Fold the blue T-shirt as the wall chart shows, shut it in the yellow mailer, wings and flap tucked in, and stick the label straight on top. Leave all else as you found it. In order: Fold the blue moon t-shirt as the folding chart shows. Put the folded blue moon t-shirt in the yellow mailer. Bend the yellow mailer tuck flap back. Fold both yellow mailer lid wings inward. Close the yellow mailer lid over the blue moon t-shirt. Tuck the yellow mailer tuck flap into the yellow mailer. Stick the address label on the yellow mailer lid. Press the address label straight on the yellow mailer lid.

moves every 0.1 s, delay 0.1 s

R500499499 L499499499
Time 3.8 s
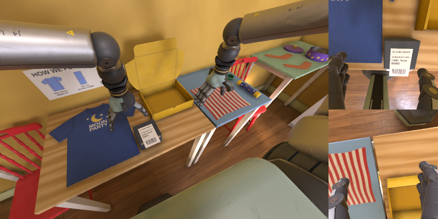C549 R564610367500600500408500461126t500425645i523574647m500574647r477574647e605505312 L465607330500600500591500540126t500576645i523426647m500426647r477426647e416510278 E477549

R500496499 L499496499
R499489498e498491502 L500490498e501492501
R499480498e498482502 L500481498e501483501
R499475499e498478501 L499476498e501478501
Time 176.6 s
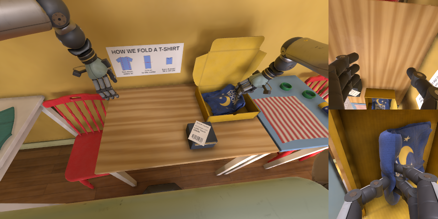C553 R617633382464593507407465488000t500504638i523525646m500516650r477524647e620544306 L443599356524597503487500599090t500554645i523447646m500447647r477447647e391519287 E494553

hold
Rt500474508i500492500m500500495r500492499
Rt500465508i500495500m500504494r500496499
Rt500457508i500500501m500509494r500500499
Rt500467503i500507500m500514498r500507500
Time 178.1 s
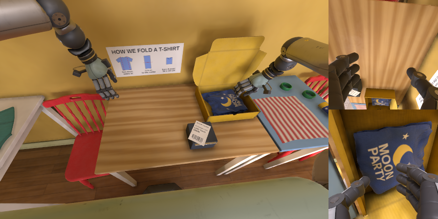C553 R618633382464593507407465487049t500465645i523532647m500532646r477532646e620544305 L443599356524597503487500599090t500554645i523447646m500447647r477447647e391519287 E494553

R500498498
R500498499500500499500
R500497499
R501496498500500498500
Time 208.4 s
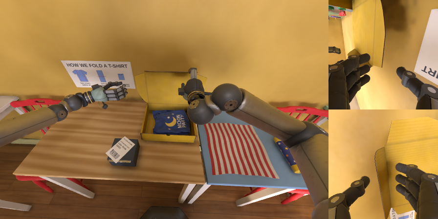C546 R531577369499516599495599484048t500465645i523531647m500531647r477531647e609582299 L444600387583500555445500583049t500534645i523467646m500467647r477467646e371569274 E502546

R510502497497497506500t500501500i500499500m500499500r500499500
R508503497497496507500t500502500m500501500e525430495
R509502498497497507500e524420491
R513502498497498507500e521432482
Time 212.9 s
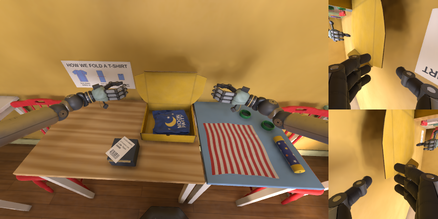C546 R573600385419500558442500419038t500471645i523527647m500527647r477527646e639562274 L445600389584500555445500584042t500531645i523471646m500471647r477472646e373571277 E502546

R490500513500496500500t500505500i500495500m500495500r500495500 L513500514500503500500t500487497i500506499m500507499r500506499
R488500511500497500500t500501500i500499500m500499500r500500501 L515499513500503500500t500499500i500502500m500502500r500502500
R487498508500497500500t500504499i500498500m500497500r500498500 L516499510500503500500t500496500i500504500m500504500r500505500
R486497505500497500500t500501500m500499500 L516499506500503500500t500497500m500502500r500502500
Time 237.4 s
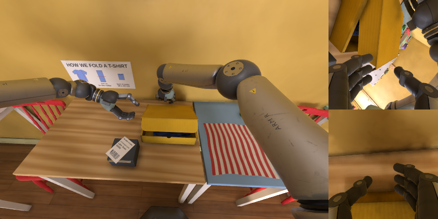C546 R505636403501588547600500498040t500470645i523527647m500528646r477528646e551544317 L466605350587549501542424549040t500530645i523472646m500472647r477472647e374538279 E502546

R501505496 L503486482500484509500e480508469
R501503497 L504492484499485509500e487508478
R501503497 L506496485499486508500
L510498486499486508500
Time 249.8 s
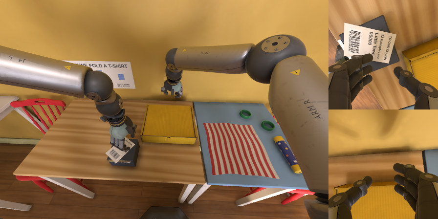C546 R514619399501588547600500497040t500470645i523527647m500528646r477528646e564529315 L460625320502600503551497586039t500529645i523472647m500472647r477472647e396518296 E502546

L481507491498507502500e488513496
L487506494499505502500e490513499
L493504497499503501500e494510500
L497502498e498506501
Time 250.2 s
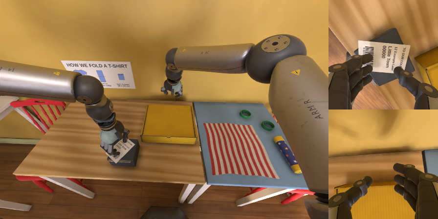C546 R514619399501588547600500497040t500470645i523527647m500528646r477528646e564530315 L453628317500600500558500581039t500529645i523472647m500472647r477472647e392522294 E502546

hold
hold
hold
hold
hold
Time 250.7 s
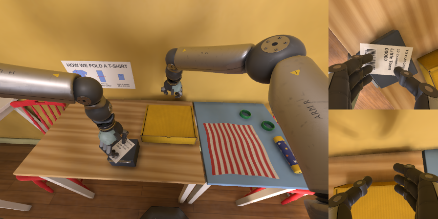C546 R514619399501588547600500497040t500470645i523527647m500528646r477528646e564530315 L452629316500600499559501581039t500529645i523472647m500472647r477472647e391523294 E502546

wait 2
L502500499
L502501499
L502504499
L502506499
L503507499
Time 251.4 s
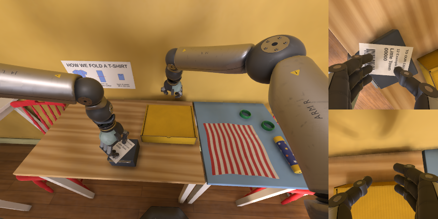C546 R514619399501588547600500497040t500470645i523527647m500528646r477528646e564530315 L452630316500600499559501581039t500529645i523472647m500472647r477472647e392524295 E502546

L503508499
L503508499
L502507499
L502505499
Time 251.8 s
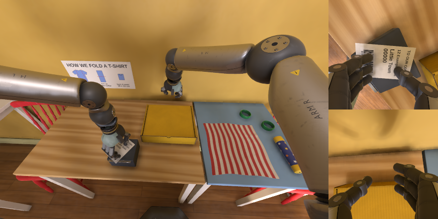C546 R514619399501588547600500497040t500470645i523527647m500528646r477528646e564530315 L453633316500600499559501581039t500529645i523472647m500472647r477472647e392526297 E502546

L501504498
Lt500501500
hold
hold
L501501498t500501501
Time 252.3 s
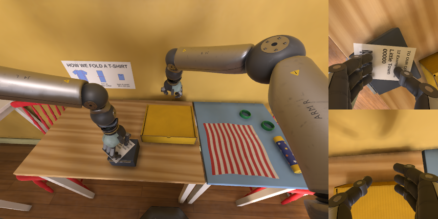C546 R514619399501588547600500497040t500470645i523527647m500528646r477528646e563530315 L453634317500600499559501581039t500529644i523472647m500472647r477472646e393527297 E502546

L501499498
L500499499500499500500t500502501
L500499499500497500500
L498499499500495500500
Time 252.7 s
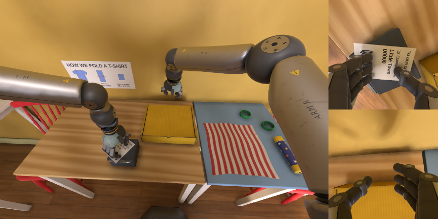C546 R514619399501588547600500497040t500470645i523527647m500528646r477528646e564530315 L453634317500600499558501581039t500529645i523472647m500472647r477472646e393527297 E502546

L497500499500493500500
L496500500500491500500
L495500500500489500500
L495500500500488501500
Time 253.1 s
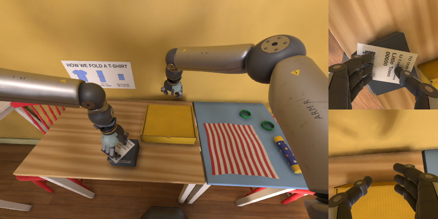C546 R514619399501588547600500497040t500470645i523527647m500528646r477528646e564530315 L451634317500600499546500589041t500531645i523472647m500472647r477472646e390528295 E502546

L495499500500488501500
L495500500500488500500
L495500500500488500500t500500499
L494499500500489500500t500499499e498500497
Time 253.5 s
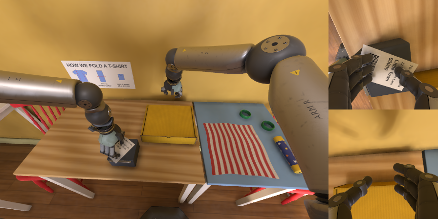C546 R514619399501588547600500497040t500470645i523527647m500528646r477528646e564530315 L449634317500600500531500595041t500531645i523472647m500472647r477472646e389528294 E502546

L495499500500489500500e498498497
L495499500500488500500
L495499500500489500500
L496499500500491500500
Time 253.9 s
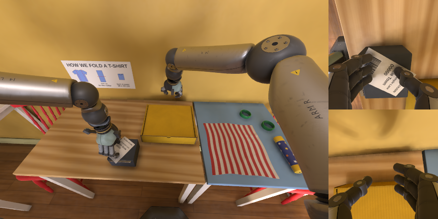C546 R514619399501588547600500497040t500470645i523527647m500528646r477528646e564530315 L446634318500600499514501599040t500530644i523472647m500472647r477472646e387528292 E502546

L497499500500492501500
L498499500500494501500
L499499500500497500500
L500499499500498500500
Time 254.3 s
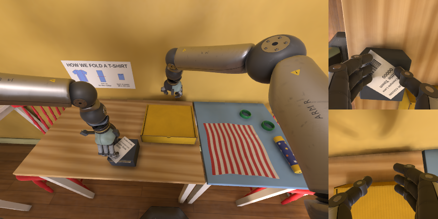C546 R514619399501588547600500497040t500470645i523527647m500528646r477528646e564530315 L445634318500600499504501600040t500530644i523472647m500472647r477472646e386529291 E502546

hold
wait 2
L501498499t500497501i500504500m500504500r500503500
L501496499t500496501i500506500m500505500r500505500
L500493499501501499500t500496500m500505500
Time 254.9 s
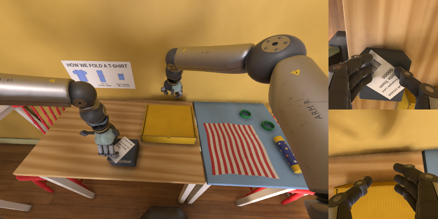C546 R514619399501588547600500497040t500470645i523527647m500528646r477528646e564530315 L445634318500600499502501600039t500529645i523472647m500473647r477472646e385529291 E502546

L499490499t500495500i500506500m500505500r500505500
L498489499501502499500t500494500m500505500r500505500
L498489499502503498500
L498491499503504497500t500495499i500503499m500503499
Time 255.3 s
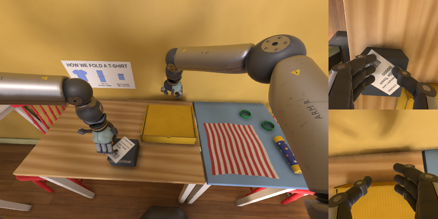C546 R514619399501588547600500497040t500470645i523527647m500528646r477528646e564530315 L444630318502600501505499600026t500523645i523480647m500479647r477479646e382528287 E502546

L497493498504504496500t500499500i500501500m500501500
L494495498505505495500t500499500
L493496497506507494500
L492496497506508493500
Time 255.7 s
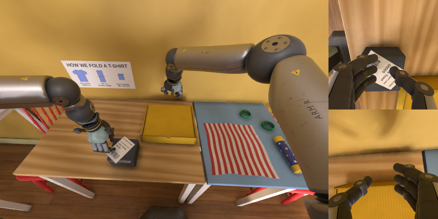C546 R514619399501588547600500497040t500470645i523527647m500528646r477528646e564530315 L442627318508600506510493599022t500521645i523481647m500481646r477481646e377530280 E502546

L491496497507509492500e476525465
L490497496509510491500
L489497495509511491500
L489497497509512490500
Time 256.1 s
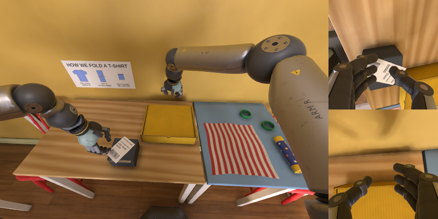C546 R514619399501588547600500497040t500470645i523527647m500528646r477528646e564530315 L437626317523596516524478595022t500521645i523481647m500481647r477481646e364543258 E502546

L489498497510512490500
L490498496510511490500
L491498496509511490500
L491499497509512490500
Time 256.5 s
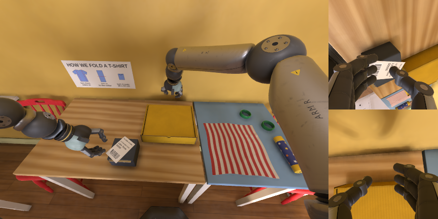C546 R514619399501588547600500497040t500470645i523527647m500528646r477528646e564530315 L433625316540588524535461585022t500521645i523481647m500481647r477481646e360555238 E502546

L492500497509511490500
L493500498509510491500
L494500498509510491500
L495501497508510491500
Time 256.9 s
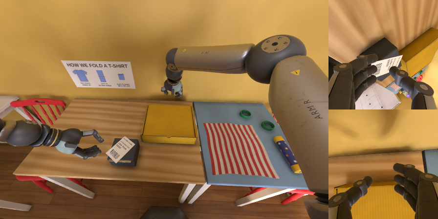C546 R514619399501588547600500497040t500470645i523527647m500528646r477528646e564530315 L430625315555579528541446574022t500521645i523481647m500481647r477481646e360561228 E502546

L494503497508510491500
L494504498508510491500
L494504498508510492500e499495501
L495504498509510492500e498491504
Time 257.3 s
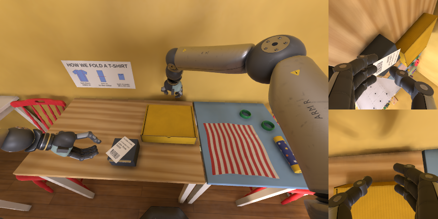C546 R514619399501588547600500497040t500470645i523527647m500528646r477528646e564530316 L427627314571566527543430558022t500521645i523481647m500481647r477481646e361563222 E502546

L496505498509510491500e497491509
L496506498508510491500e497491514
L496506498508510491500e498492516
L497506498508509492500e498490518
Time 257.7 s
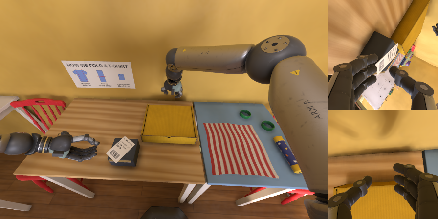C546 R514619399501588547600500497040t500470645i523527647m500528646r477528646e564530316 L425630314582552522541418541022t500521645i523481647m500481647r477481646e360559226 E502546

L498505498507509492500
L500505498507509492500
L501505499507509493500
L501505499507508493500
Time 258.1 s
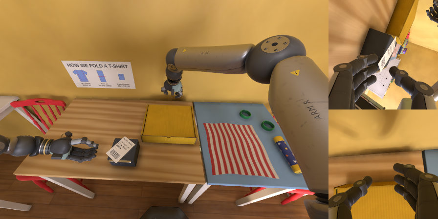C546 R514619399501588547600500497040t500470645i523527647m500528646r477528646e564530315 L424632313590541517536411528022t500521645i523481647m500481647r477481646e360557233 E502546

L502505498506508493500
L503506498506508493500
L505506498507507493500e503504524
L505506499506507493500e505507522
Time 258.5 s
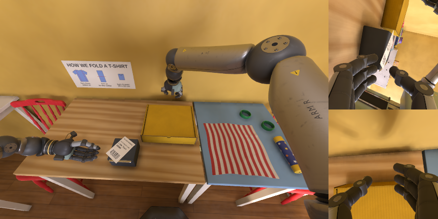C546 R514619399501588547600500497040t500470645i523527647m500528646r477528646e564530315 L424634313595530508528405514022t500521645i523481647m500481647r477481646e360556243 E502546

L506505498505507494500
L506504499505506495500
L505503499504504496500
L504502498503503497500
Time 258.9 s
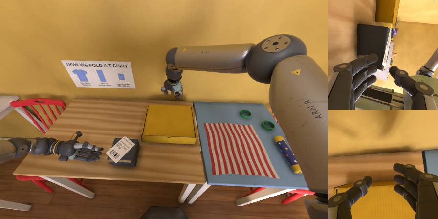C546 R514619399501588547600500497040t500470645i523527647m500528646r477528646e564529315 L427637312598520500520402503022t500521645i523481647m500481647r477481646e362559252 E502546

L503501498502502498500
L502500499501501499500
hold
L501499499
